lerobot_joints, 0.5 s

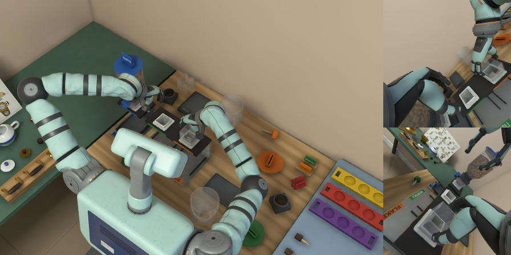R joints 83 15 -44 80 100 -92 12, 502 133 193, 0 0 -100, 6 100 0, 54, tips 12 6 104, 18 72 105, 3 73 105. L joints -3 126 32 127 110 -63 75, 458 262 310, 1 0 -100, -100 7 -1, 47, tips 12 -10 105, 18 -69 106, 3 -69 105. Torso joints 166. Base. Camera -250 -419 1478, 48 35 -80, 58 -81 -1
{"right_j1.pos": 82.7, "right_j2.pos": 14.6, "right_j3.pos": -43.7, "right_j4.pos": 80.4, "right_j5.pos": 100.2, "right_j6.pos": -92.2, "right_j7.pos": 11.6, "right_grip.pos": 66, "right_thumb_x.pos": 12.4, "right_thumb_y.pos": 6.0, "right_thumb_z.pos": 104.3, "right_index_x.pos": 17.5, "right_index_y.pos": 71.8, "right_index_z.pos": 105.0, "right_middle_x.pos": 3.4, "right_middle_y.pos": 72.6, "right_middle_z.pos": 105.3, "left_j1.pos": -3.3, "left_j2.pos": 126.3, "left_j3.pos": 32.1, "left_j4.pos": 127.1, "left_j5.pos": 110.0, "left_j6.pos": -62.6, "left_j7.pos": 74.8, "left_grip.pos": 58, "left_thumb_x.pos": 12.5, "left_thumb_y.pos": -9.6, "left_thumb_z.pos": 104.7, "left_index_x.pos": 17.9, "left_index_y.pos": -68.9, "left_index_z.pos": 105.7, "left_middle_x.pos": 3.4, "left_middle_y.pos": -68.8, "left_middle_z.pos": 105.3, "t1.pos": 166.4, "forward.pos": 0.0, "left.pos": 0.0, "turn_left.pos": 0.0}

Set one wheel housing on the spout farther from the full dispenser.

{"right_j1.pos": 82.1, "right_j2.pos": 14.5, "right_j3.pos": -43.9, "right_j4.pos": 80.2, "right_j5.pos": 99.6, "right_j6.pos": -91.7, "right_j7.pos": 11.0, "right_grip.pos": 48, "right_thumb_x.pos": 13.4, "right_thumb_y.pos": 15.0, "right_thumb_z.pos": 104.3, "right_index_x.pos": 17.6, "right_index_y.pos": 65.8, "right_index_z.pos": 105.0, "right_middle_x.pos": 3.4, "right_middle_y.pos": 69.1, "right_middle_z.pos": 105.0, "left_j1.pos": -3.3, "left_j2.pos": 126.3, "left_j3.pos": 32.1, "left_j4.pos": 127.1, "left_j5.pos": 110.0, "left_j6.pos": -62.6, "left_j7.pos": 74.8, "left_grip.pos": 58, "left_thumb_x.pos": 12.6, "left_thumb_y.pos": -9.9, "left_thumb_z.pos": 104.6, "left_index_x.pos": 17.9, "left_index_y.pos": -68.8, "left_index_z.pos": 105.7, "left_middle_x.pos": 3.3, "left_middle_y.pos": -68.5, "left_middle_z.pos": 105.3, "t1.pos": 166.4, "forward.pos": 0.0, "left.pos": 0.1, "turn_left.pos": 0.0}
